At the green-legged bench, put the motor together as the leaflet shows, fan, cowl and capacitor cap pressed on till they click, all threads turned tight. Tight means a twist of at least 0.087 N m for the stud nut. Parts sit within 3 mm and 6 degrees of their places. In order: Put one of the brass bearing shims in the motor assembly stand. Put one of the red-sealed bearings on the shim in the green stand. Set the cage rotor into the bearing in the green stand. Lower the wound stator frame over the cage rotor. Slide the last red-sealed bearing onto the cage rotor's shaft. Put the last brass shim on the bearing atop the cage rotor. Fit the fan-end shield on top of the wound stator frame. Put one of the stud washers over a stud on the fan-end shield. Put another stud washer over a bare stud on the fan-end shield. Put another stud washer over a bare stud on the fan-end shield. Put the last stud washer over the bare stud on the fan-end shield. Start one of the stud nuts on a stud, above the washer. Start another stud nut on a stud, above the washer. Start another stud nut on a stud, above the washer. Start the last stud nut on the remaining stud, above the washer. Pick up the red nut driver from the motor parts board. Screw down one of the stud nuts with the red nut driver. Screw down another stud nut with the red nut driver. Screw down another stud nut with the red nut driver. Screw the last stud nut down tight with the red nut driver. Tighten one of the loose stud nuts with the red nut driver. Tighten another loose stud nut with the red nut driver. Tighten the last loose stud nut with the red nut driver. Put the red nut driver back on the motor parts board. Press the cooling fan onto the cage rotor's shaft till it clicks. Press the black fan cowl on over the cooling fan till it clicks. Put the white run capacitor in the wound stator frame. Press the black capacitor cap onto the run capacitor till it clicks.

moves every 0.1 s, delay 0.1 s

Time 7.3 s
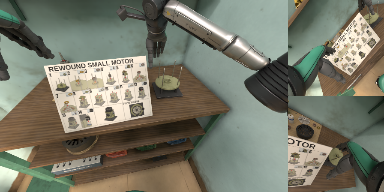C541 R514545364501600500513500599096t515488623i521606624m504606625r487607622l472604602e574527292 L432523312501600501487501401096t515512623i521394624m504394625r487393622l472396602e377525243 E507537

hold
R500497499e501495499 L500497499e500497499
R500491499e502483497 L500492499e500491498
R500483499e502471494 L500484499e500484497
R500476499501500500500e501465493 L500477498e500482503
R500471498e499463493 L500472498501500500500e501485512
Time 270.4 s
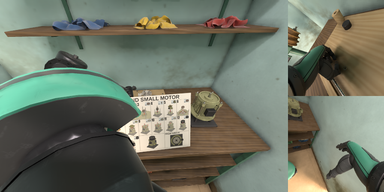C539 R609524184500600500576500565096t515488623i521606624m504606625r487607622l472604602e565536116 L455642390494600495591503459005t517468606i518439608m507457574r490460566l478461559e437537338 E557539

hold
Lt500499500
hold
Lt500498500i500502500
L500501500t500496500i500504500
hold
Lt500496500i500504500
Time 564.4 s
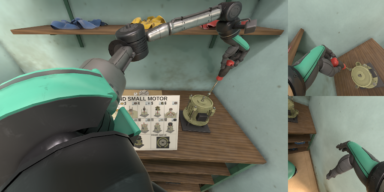C539 R609524184500600500576500565096t515488623i521606624m504606625r487607622l472604602e564535115 L600546364503600507401504486014t514473624i515433625m507455563r490457556l478458551e496518345 E557539

L500499498500448490500t506463484e500492498
L500499499500444490500
L500499499500440490500
L500499499500438489500
L501500499500438489500e550488475
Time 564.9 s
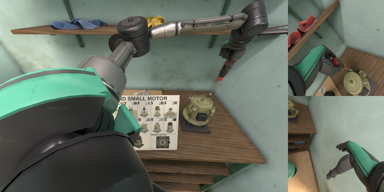C539 R609524184500600500576500565096t515488623i521606624m504606625r487607622l472604602e564535115 L600545363511598513457517411014t515473624i515433625m507455563r490457556l478458551e497514343 E557539

L501500499500439490500
L501498498501448492500
L500500497500470496500
hold
L497499500500498501500
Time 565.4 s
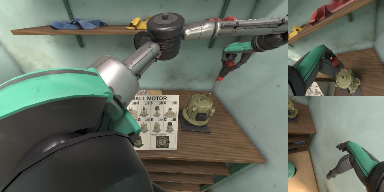C539 R609524184500600500576500565096t515488623i521606624m504606625r487607622l472604602e563535116 L600545363511597522536517408014t515473624i515433625m507455563r490457556l478458551e518512332 E557539

hold
L499499500
L501500500499502501500e498498500
L501502500499505502500e495497502
L499502501499508502500
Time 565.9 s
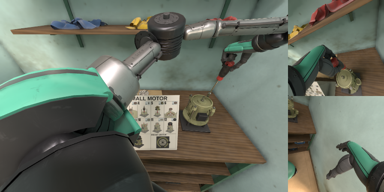C539 R609524184500600500576500565096t515488623i521606624m504606625r487607622l472604602e564535115 L600545363510597522534517408014t515473624i515433625m507455563r490457556l478458551e519511331 E557539

L498502502500510502500
L498501502500512502500
L499502501500514502500
L500502501500516503500
L500502501500521504500
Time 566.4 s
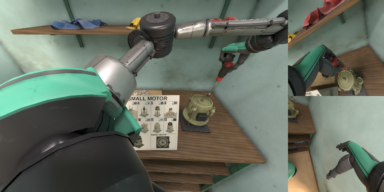C539 R609524184500600500576500565096t515488623i521606624m504606625r487607622l472604602e564535115 L600546363510598520514518403014t515473624i515433625m507455563r490457556l478458551e514511335 E557539

L500502501499529505500e474500514
L500501502499540507500
L499501501500550509500
L499500501500557510500e460510517
L500500500499559510500
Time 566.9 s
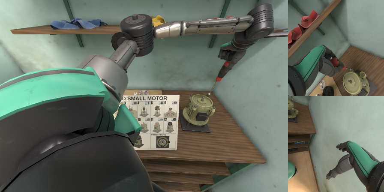C539 R609524184500600500576500565096t515488623i521606624m504606625r487607622l472604602e564535115 L600547364509599514459517411014t515473624i515433625m507455563r490457556l478458551e500512342 E557539

L501500501499556509500
L502500501499553508500
L502500501499551509500
L501500500500551509500
L501499500500550509500e535504490
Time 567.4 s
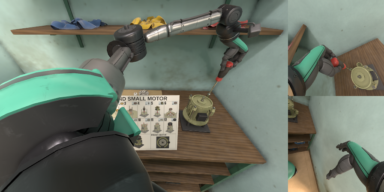C539 R609524184500600500576500565096t515488623i521606624m504606625r487607622l472604602e564535115 L600547364501600509400502492014t515473624i515433625m507455563r490457556l478458551e494519345 E557539

L501499500499548508500
L501497499499537506500
L500496499500519503500
L499493499501498500500
L498494500501477497500t503463484i507538481e474497512
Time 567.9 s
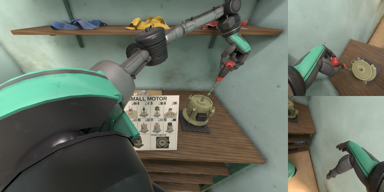C539 R609525184500600500576500565096t515488623i521606624m504606625r487607622l472604602e563535115 L600547364497600509413493549014t515473624i515433625m507455563r490457556l478458551e510520339 E557539

L497497500500462494500e459497517
L497499500500452491500
L498499499500449490500
L500500498500448490500e477488503
L501500497500448490500
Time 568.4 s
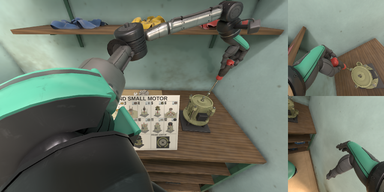C539 R609524184500600500576500565096t515488623i521606624m504606625r487607622l472604602e564535115 L600545364502600509401503488014t513473624i516433625m507455563r490457556l478458551e495517345 E557539

L500500498500446490500
L500499499500442490500t508464484
L500499500500439489500e534484484
L500499499500438489500
L500499499501439490500
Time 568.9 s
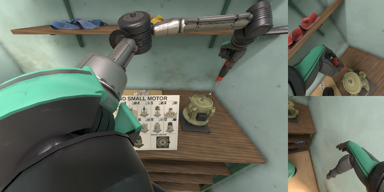C539 R609524184500600500576500565096t515488623i521606624m504606625r487607622l472604602e564535115 L600545363511598514466517408014t514473624i516433625m507455563r490457556l478458551e499511342 E557539

L501499498500440491500
L500499498500456494500
L500500498500479498500e520501485
hold
hold
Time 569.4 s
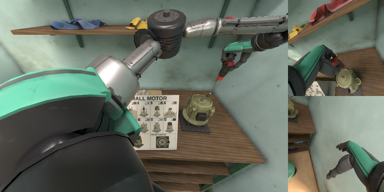C539 R609524184500600500576500565096t515488623i521606624m504606625r487607622l472604602e564535116 L600545363510597521536517408014t514473624i516433625m507455563r490457556l478458551e518510331 E557539

hold
hold
L500501499500502501500
L500503499501509502500
L499504500501516504500
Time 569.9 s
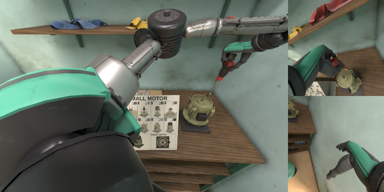C539 R609524184500600500576500565096t515488623i521606624m504606625r487607622l472604602e564535115 L600546363509597521533517407014t515473624i516433625m507455563r490457556l478458551e519510331 E557539

L499504500500520504500
L499503501500521504500
L499502500500521503500t507463484i506538482
L500502500500520503500
L500502500500520504500
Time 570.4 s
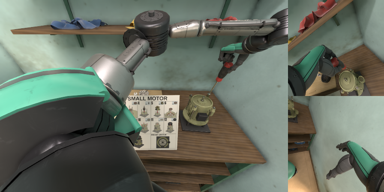C539 R609524184500600500576500565096t515488623i521606624m504606625r487607622l472604602e564535115 L600547363510598519499519402014t516473624i515433625m507455563r490457556l478458551e510510336 E557539

L500502500499518504500
L500502501499511502500
L500502501
hold
Lt501463484
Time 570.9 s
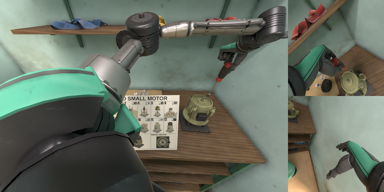C539 R609524184500600500576500565096t515488623i521606624m504606625r487607622l472604602e564535115 L600547363510598517478519404014t519473624i515434625m507455563r490457556l478458551e504511340 E557539

L500502501500503501500
L501502502499513502500
L501501503498525504500
L500502502498538507500e473505511
L500502502499547509500
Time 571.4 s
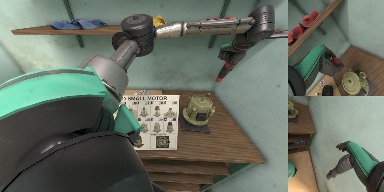C539 R609524184500600500576500565096t515488623i521606624m504606625r487607622l472604602e564535116 L600547363509599514455517412014t517473624i515434625m507455563r490457556l478458551e500512342 E557539

L500502501500551509500
L500501501499552509500
L501501501499552509500
L502501502499552509500
L502501501499552509500
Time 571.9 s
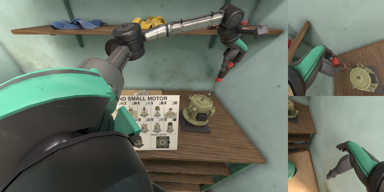C539 R609524184500600500576500565096t515488623i521606624m504606625r487607622l472604602e564535115 L600547364503599510404506472014t517473624i515434625m507455563r490457556l478458551e492517346 E557539

L501501500499550509500t501463484i507538481e537503488
L501500500499542508500
L501499500500530505500
L500496499
L499493499500497500500
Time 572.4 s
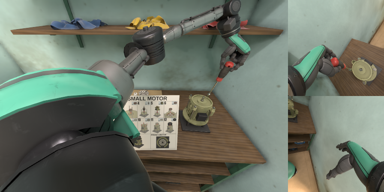C539 R609524184500600500576500565096t515488623i521606624m504606625r487607622l472604602e564535115 L600547364497600509413493548014t514473624i516433625m507455563r490457556l478458551e509519340 E557539

L498492500500477497500
L498496500500462494500
L497498499500453491500e457495515
L498499498500450490500
L499500498500449490500t507464484
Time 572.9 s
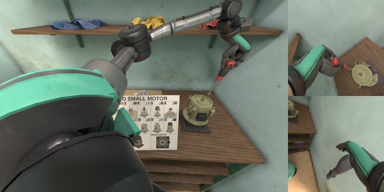C539 R609524184500600500576500565096t515488623i521606624m504606625r487607622l472604602e564535115 L600545364500600508400500506014t513473624i517433625m507455563r490457556l478458551e498518344 E557539

L500500499500448491500
L501500499500446491500
L501500499500442490500
L500500500500439489500
L500499500501437489500t508463484
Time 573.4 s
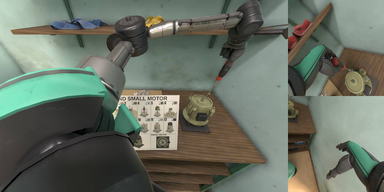C539 R609524184500600500576500565096t515488623i521606624m504606625r487607622l472604602e564535115 L600545363509599512445515418014t513473624i517433625m507455563r490457556l478458551e495513344 E557539

L500499500501436490500e555491471
L501499499500437490500
L501499498500448492500
L500500497500471496500
hold
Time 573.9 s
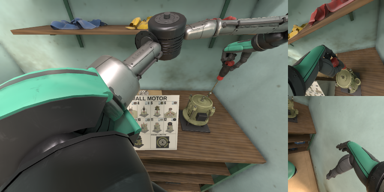C539 R609524184500600500576500565096t515488623i521606624m504606625r487607622l472604602e564535115 L600545363509597522542516410014t515473624i516433625m507455563r490457556l478458551e519511331 E557539

L497500500500498500500
hold
hold
L501500499500504502500
L501502499500510503500
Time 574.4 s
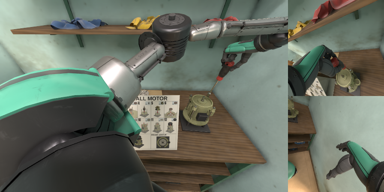C539 R609524184500600500576500565096t515488623i521606624m504606625r487607622l472604602e564535115 L600545363509597522545516412014t516473624i516433625m507455563r490457556l478458551e522512329 E557539

L499504499500516504500
L498504500500519504500
L498502501500520504500
L499503501500519503500
L500502501500519503500
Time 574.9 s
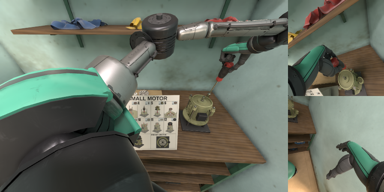C539 R609524184500600500576500565096t515488623i521606624m504606625r487607622l472604602e564535115 L600547363508598520519518404014t516473624i516434625m507455563r490457556l478458551e515512334 E557539

L500502501500519504500
L501502501500519504500
L500501501500519503500
L499500500500516502500
hold
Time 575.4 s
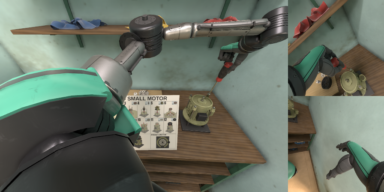C539 R609524184500600500576500565096t515488623i521606624m504606625r487607622l472604602e564535115 L599547363509598518482519403014t516474624i516434625m507455563r490457556l478458551e506513339 E557539

hold
L501501500499500500500
hold
hold
L500500501500511502500
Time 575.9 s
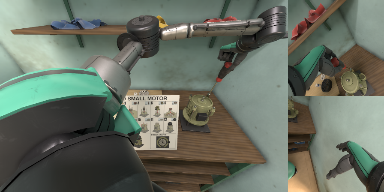C539 R609524184500600500576500565096t515488623i521606624m504606625r487607622l472604602e564535115 L600547363509598517478519404014t516474624i516434625m507455563r490457556l478458551e504513340 E557539

L500500502500524504500
L500500503499537507500e472505511
L500500502499546508500
L500500501499551509500
L500500501500553509500
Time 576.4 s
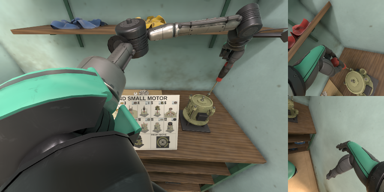C539 R609524184500600500576500565096t515488623i521606624m504606625r487607622l472604602e564535115 L600547363507599512429514430014t517474624i516434625m507455563r490457556l478458551e496515344 E557539

L501500501500553509500e496509503
L501500501499552509500
L502499500499552509500
L501499500499551509500
L501499500499543507500
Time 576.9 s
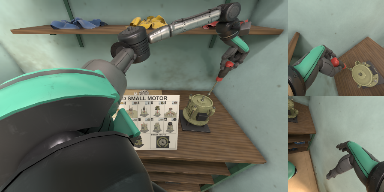C539 R609524184500600500576500565096t515488623i521606624m504606625r487607622l472604602e564535115 L600547364500600509400500505014t517474624i516434625m507455563r490457556l478458551e497520345 E557539

L501499500500533505500
L500495499
L499492499500501501500
L498492500500481497500e479496510
L498496500500465494500e460495516
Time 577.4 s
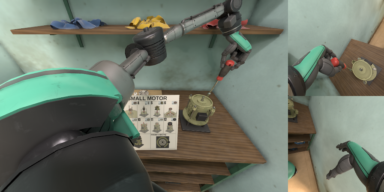C539 R609524184500600500576500565096t515488623i521606624m504606625r487607622l472604602e564535115 L600546363498600509412493548014t517474624i516434625m507455563r490457556l478458551e509520340 E557539

L497499499500454492500
L498500499500450491500
L499499499500449490500
L500500498500449490500
L501500498500447490500e503496498
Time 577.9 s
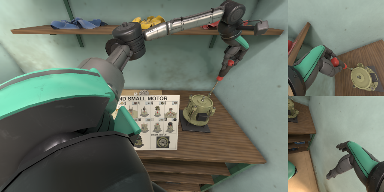C539 R609524184500600500576500565096t515488623i521606624m504606625r487607622l472604602e564535115 L600545364504599510406507466014t517474624i516434625m507455563r490457556l478458551e493517345 E557539

L501499499501443490500
L500499499501439489500
L500499499500437489500e544487480
L501499499500437489500
L501498499501437490500e558495466
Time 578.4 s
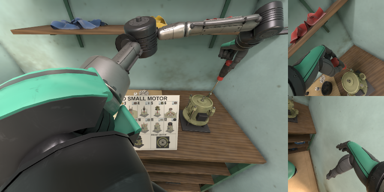C539 R609524184500600500576500565096t515488623i521606624m504606625r487607622l472604602e564535115 L600545363510598516482518403014t517474624i516434625m507455563r490457556l478458551e503513341 E557539

L500499498501444492500
L500500498500466496500
L499500499500487499500
hold
Lt503463484i506537482
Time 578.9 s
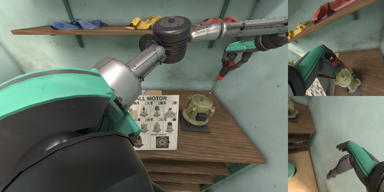C539 R609524184500600500576500565096t515488623i521606624m504606625r487607622l472604602e564535115 L600545363508597522544517412014t517474624i516434625m507455563r490457556l478458551e522513329 E557539

hold
hold
L501502499499500500500
L501505499
L500506499499505501500
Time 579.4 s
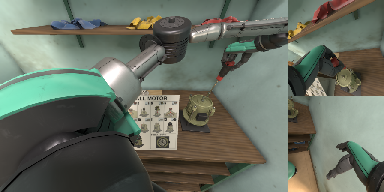C539 R609524184500600500576500565096t515488623i521606624m504606625r487607622l472604602e564535115 L600545363508597522544516412014t517474624i515434625m507455563r490457556l478458551e522513329 E557539

L499505500500512502500
L498504500500518503500
L498503501500519504500
L499503501499519504500
L501502502499519504500
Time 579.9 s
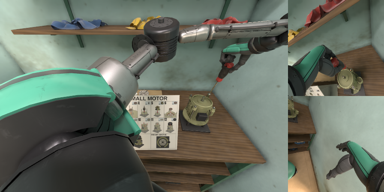C539 R609524184500600500576500565096t515488623i521606624m504606625r487607622l472604602e564535116 L600547363508598520521518404014t517474624i515434625m507455563r490457556l478458551e517514334 E557539

L501503502500520504500t502463484
L500503501500520503500
L499503501499519503500
L500501501499519504500
L500500500500514503500
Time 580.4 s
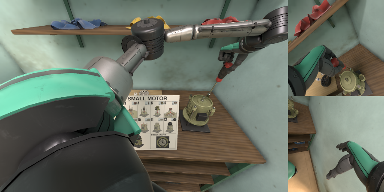C539 R609524184500600500576500565096t515488623i521606624m504606625r487607622l472604602e564535115 L600547363509598517487518402014t516474624i515434625m507455563r490457556l478458551e508515339 E557539

hold
hold
L501500501499511501500
L501500502499524504500
L499501502499537506500e472506512
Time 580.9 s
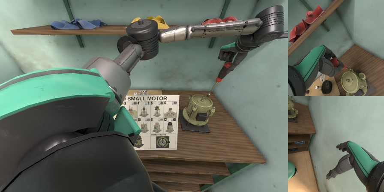C539 R609524184500600500576500565096t515488623i521606624m504606625r487607622l472604602e564535115 L600547363509598516473518405014t516474624i515434625m507455563r490457556l478458551e504515341 E557539

L499501501499546508500
L499500501499551509500
L500500501499552509500
L501500501499552509500e497507502
L502500501500552509500
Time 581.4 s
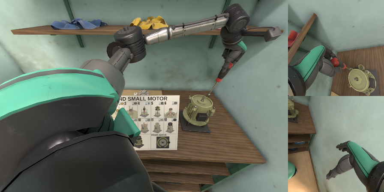C539 R609524184500600500576500565096t515488623i521606624m504606625r487607622l472604602e564535115 L600548363504599510409507460014t516474624i515434625m507455563r490457556l478458551e493520346 E557539

L502500500500552509500t501463484
L501500500499551509500
L501499500499544508500
L501498500500533506500
L500496499500517503500
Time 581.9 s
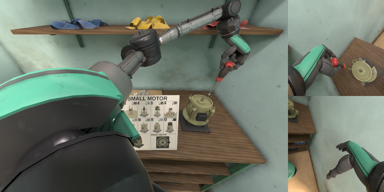C539 R609524184500600500576500565096t515488623i521606624m504606625r487607622l472604602e564535115 L600548364497600509407494536014t513474624i515434625m507455563r490457556l478458551e506521342 E557539

L499493499500501500500t506463485
L498493500501481497500e476497510
L498496500501464494500e461498517
L497499500500453492500e455498516
L498499499500449490500
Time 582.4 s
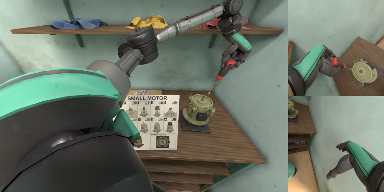C539 R609524184500600500576500565096t515488623i521606624m504606625r487607622l472604602e564535115 L600545363498600509402497518014t512474624i515434625m507455563r490457556l478458551e503520343 E557539

L499500499500447490500
L500500498500446490500
L501499498500444490500t507462484
L500499499500441489500e519486491
L500499500500439489500
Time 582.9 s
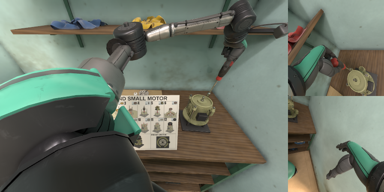C539 R609524184500600500576500565096t515488623i521606624m504606625r487607622l472604602e564535115 L600545363506599510422511439014t513474624i515434625m507455563r490457556l478458551e494517345 E557539

L500499500501437489500
L501499499501437490500e553494473
L501499498500437490500
L500499498500448492500
L499500498500470496500
